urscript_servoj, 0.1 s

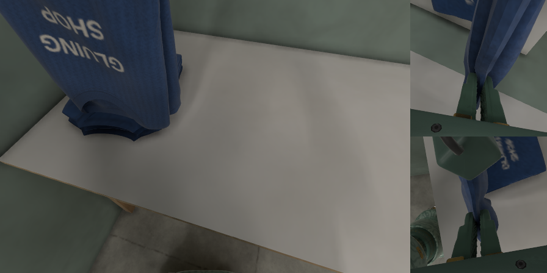R joints 132 3 -63 74 -123 127 138, 476 73 1209, 21 32 -92, 96 -24 14, 7. L joints 159 32 -108 90 159 -144 2, 522 255 1213, 32 43 -84, -94 24 -24, 7. Torso joints 205. Base. Head 0 54. Camera 201 0 1227, 58 0 -81, 0 -100 0
servoj([2.3093, 0.0450, -1.1041, 1.2889, -2.1424, 2.2122, 2.4120]) # right
rq_move(240) # right
servoj([2.7746, 0.5519, -1.8927, 1.5673, 2.7759, -2.5120, 0.0436]) # left
rq_move(239) # left
set_torso([0.205])
set_base([0.000, 0.000, 0.0000])
set_head([-0.0015, 0.9478])

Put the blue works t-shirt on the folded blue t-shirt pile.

servoj([2.3061, 0.0540, -1.0983, 1.3000, -2.1412, 2.2122, 2.4167]) # right
rq_move(244) # right
servoj([2.7782, 0.5460, -1.8959, 1.5676, 2.7790, -2.5133, 0.0470]) # left
rq_move(242) # left
set_base([0.013, 0.014, 0.0838])
set_head([-0.0015, 0.9499])
